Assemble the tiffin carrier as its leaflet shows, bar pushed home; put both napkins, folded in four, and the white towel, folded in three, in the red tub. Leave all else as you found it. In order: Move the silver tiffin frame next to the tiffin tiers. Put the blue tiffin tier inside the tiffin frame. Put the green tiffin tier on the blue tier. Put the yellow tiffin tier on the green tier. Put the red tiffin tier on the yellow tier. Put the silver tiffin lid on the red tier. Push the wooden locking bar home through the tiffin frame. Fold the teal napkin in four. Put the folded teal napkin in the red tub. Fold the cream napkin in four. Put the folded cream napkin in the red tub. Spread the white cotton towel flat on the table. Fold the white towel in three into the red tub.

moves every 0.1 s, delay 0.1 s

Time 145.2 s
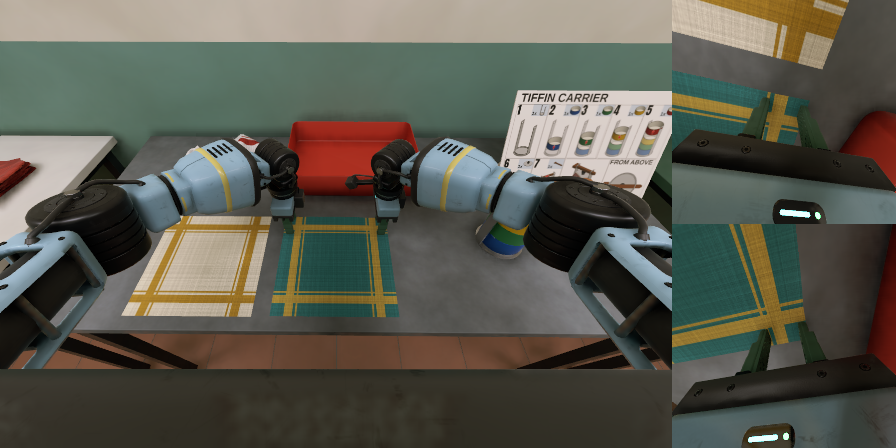C552 R531641358500600500500500600038e578567301 L470642358501600500500500600040e423569300 E500552

hold
hold
hold
hold
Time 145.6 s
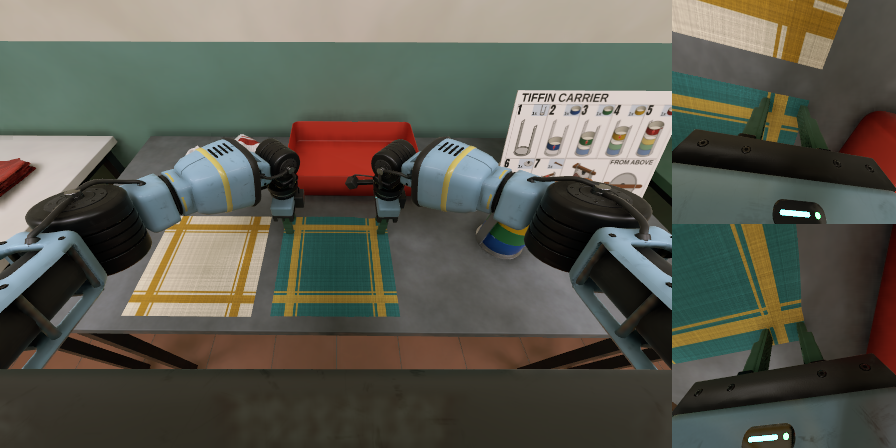C552 R531641358500600500500500600035e578567301 L470642358500600500500500600035e423569300 E500552

R500501501500500500496 L500502500500500500496
hold
hold
hold
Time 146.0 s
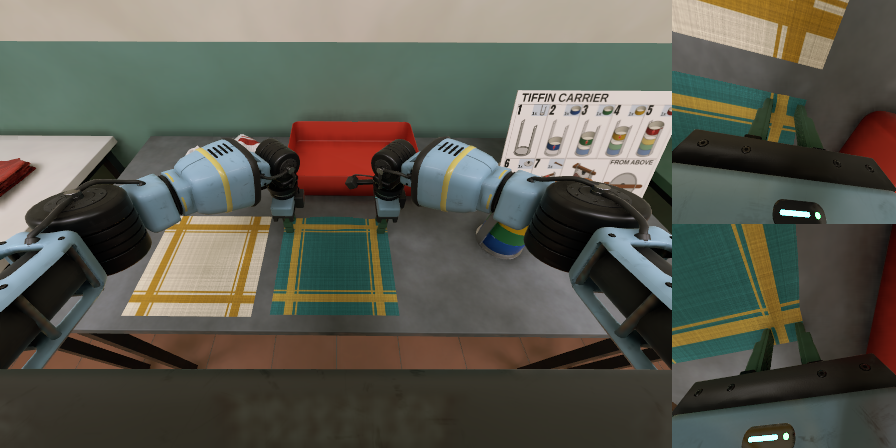C552 R530641358500600500500500600031e578567301 L470642358500600500500500600031e423569300 E500552

R501501500500500500496 L500502501500500500496
hold
L499502500
hold
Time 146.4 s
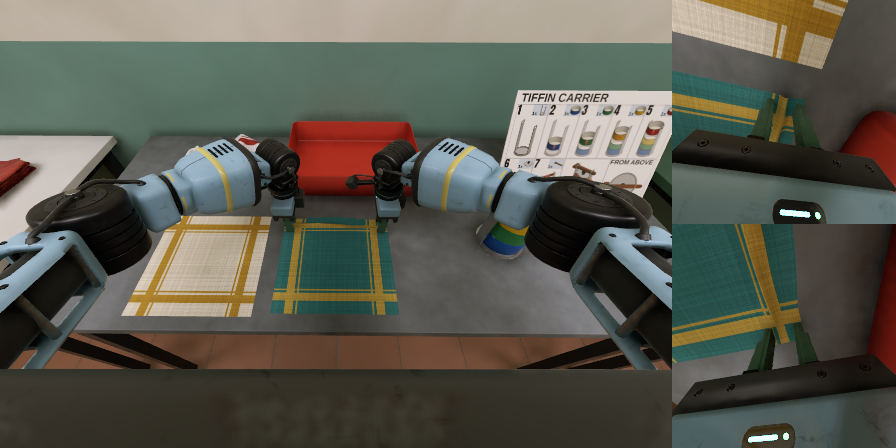C552 R531641358500600500500500600027e579567301 L470642358500600500500500600027e423569300 E500552

hold
R500501500500500499495 L500502500500500500496
hold
hold
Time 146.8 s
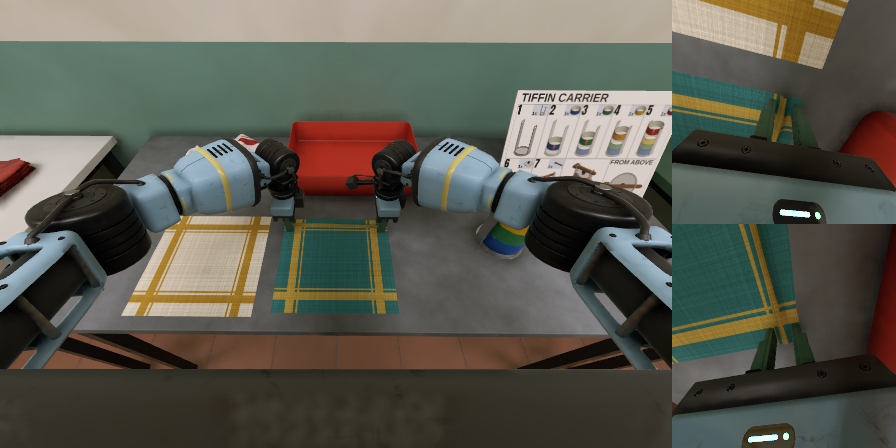C552 R531641358500600500500500600022e578567301 L470642358501600500500500600023e423569300 E500552

hold
R500502501500500500497 L499502500500500500496
hold
hold
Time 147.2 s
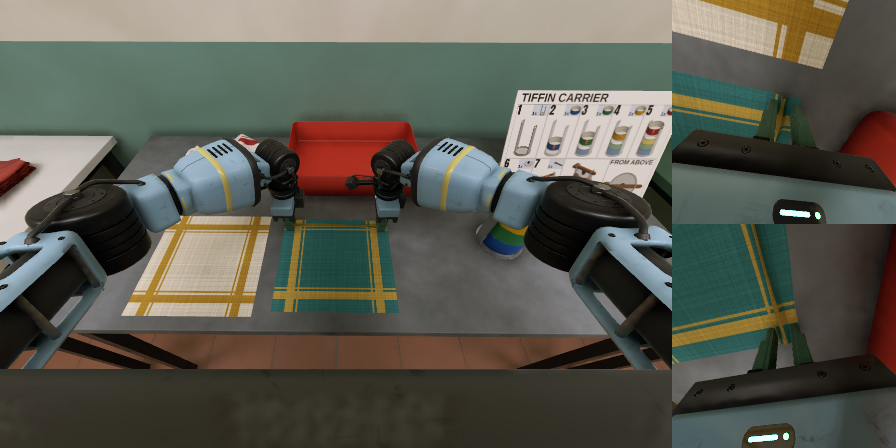C552 R531641359500600500500500600019e578567301 L470642358501600500500500600019e423569300 E500552

hold
R500501500500500500495 L499502500500500501496
hold
hold
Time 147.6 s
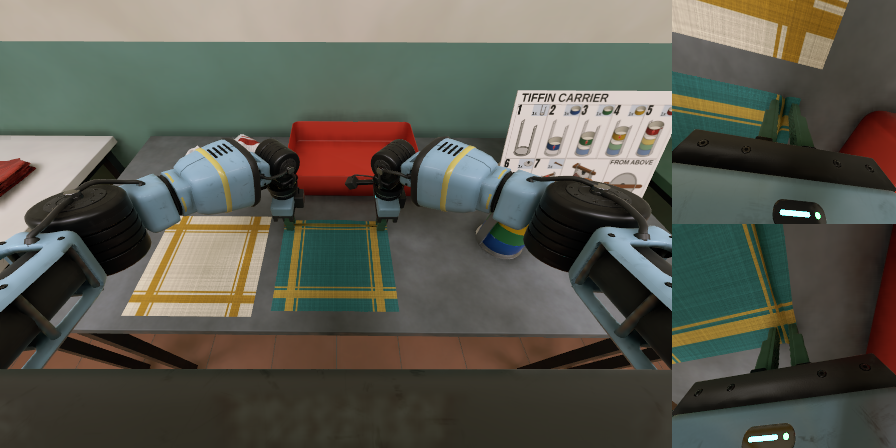C552 R531641358500600500500500600014e578567301 L470642358500600500500500600015e423569300 E500552

hold
R500502501500500500497 L499502501500500500496
hold
L500502500
hold
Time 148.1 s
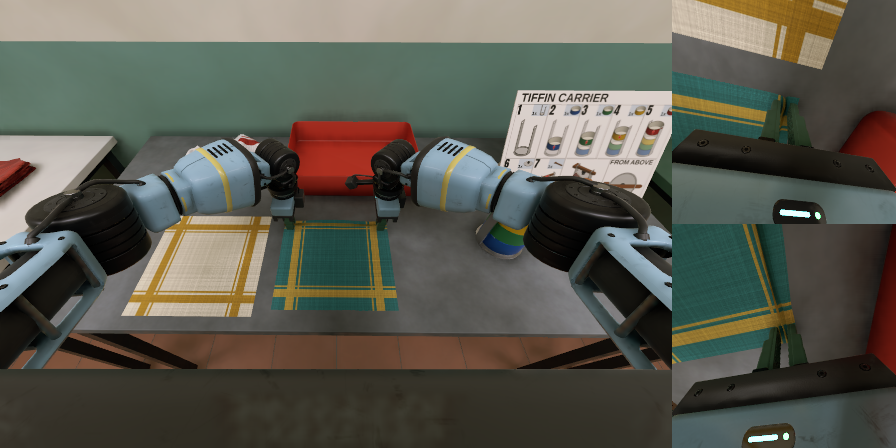C552 R531641359500600500500500600011e578567301 L470642358500600500500500600011e423569300 E500552

hold
R500501500500500500494 L499502500500500500494
R500501500500500500494 L499502500500500500494
hold
hold
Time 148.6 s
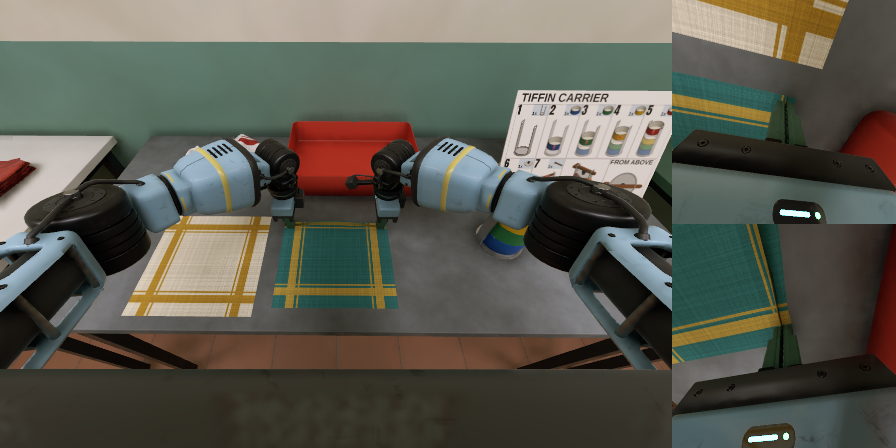C552 R531641358500600500500500600002e578567301 L470642358501600500500500600002e423569300 E500552

hold
hold
hold
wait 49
R500498499501500500500 L500499499501500500500
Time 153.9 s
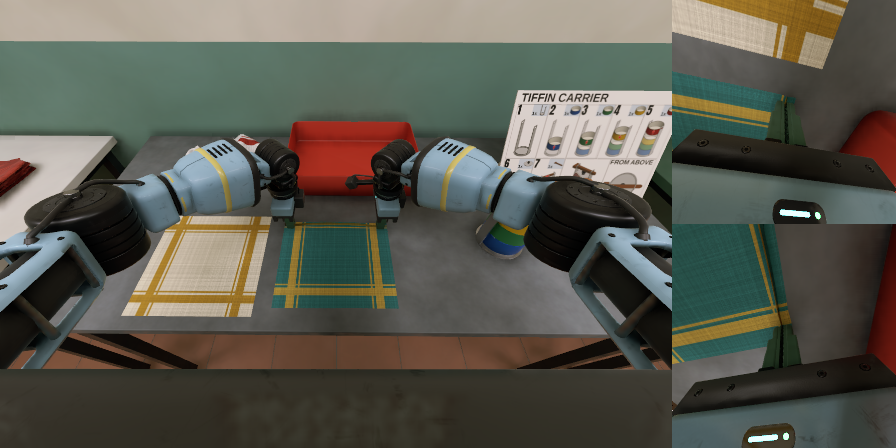C552 R531641358500600500500500600002e578567301 L470642358501600500500500600002e423569300 E500552

R500494497502500500500 L500494497502500500500
R500487495504500500500e515489500 L500487495504500500500
R500481492506500500500 L500481492506500500500
R500480488507500500500 L500480489507500500500
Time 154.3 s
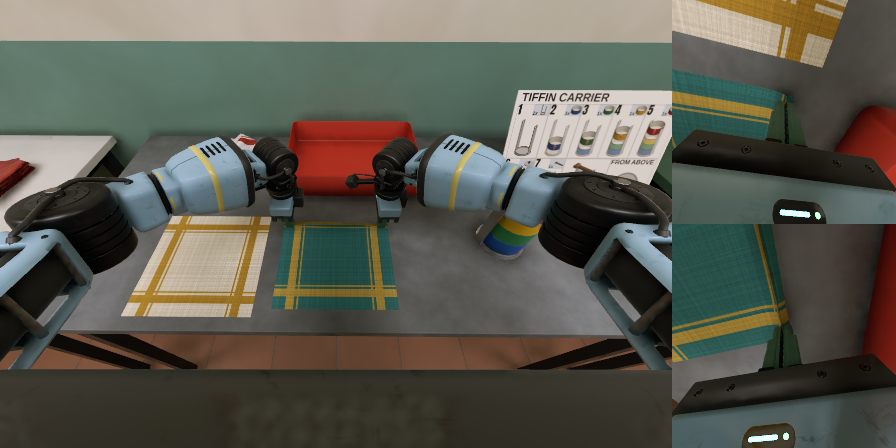C552 R531636356500600506500494600002e584563301 L470637355501600506500494600002e417567299 E500552

R500480486507500500500 L500480487508500500500e478487496
R500482484507500500500 L500482485508500500500
R500484482508500500500 L500483483507500500500
R500487480508500500500 L500486481507500500500
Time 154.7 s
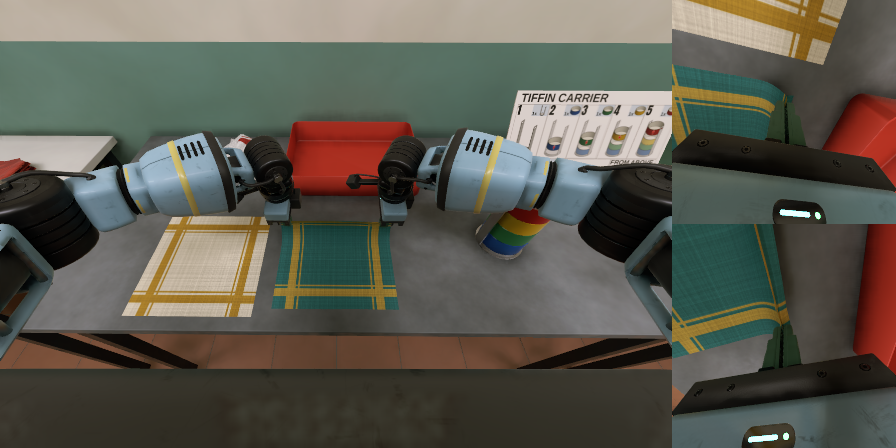C552 R531629351500599516500484599002e591560300 L470630350501599516500484599002e409563297 E500552

R500487480507500500500 L500487480507500500500
R499489479507500500500 L500490478507500500500
R499492478507500500500 L500492478508500500500
R500494477507500500500 L500494477508500500500
